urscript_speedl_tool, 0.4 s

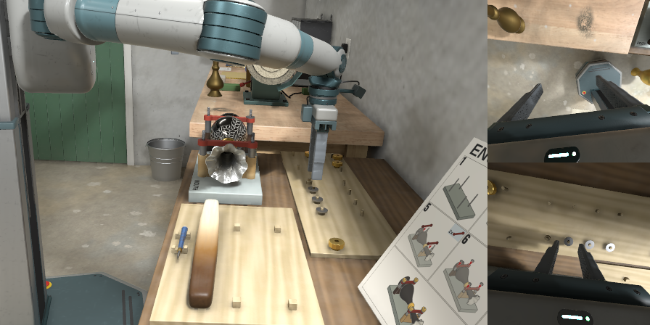R 192 369 1033, 0 100 0, 2 0 -100, 46. L -240 159 1628, 0 100 0, 27 0 -96, 128. Base. Camera 1237, 2 33 94, 100 -5 0

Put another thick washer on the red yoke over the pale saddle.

speedl(in_tool([0.003, -0.002, 0.056, 0.00, 0.00, 0.00]), a=5) # right
rq_move(173) # right
speedl(in_tool([0.000, 0.000, 0.000, 0.00, 0.00, 0.00]), a=5) # left
rq_move(0) # left
set_base([0.000, 0.000, 0.000])
